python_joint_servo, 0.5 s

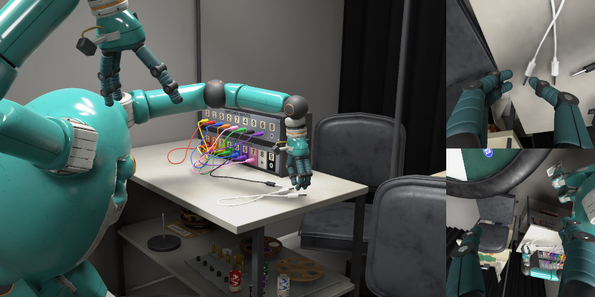R joints 107 129 -28 102 139 -115 -116, 280 -402 392, 25 25 -94, -83 55 -7, 126, tips 0 -75 146, 12 74 147, -12 74 147. L joints 119 50 -85 68 97 -84 -26, 648 160 55, 6 3 -100, -35 94 1, 26, tips 0 22 146, 12 -21 146, -12 -21 147. Torso joints 365. Base. Camera 422 -1218 490, 0 97 -23, 100 0 0
right.servo_j([1.869, 2.244, -0.486, 1.785, 2.430, -2.012, -2.030])
right.gripper.move(0.126)
right.move_thumb(0.000, -0.075, 0.146)
right.move_index(0.012, 0.074, 0.147)
right.move_middle(-0.012, 0.074, 0.147)
left.servo_j([2.079, 0.871, -1.490, 1.180, 1.689, -1.466, -0.458])
left.gripper.move(0.026)
left.move_thumb(0.000, 0.022, 0.146)
left.move_index(0.012, -0.021, 0.146)
left.move_middle(-0.012, -0.021, 0.147)
torso.move(0.365)
base.move(0.000, 0.000, 0.000)

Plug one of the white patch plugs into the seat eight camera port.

left.servo_j([2.061, 0.869, -1.492, 1.187, 1.672, -1.442, -0.452])
left.move_index(0.012, -0.020, 0.146)
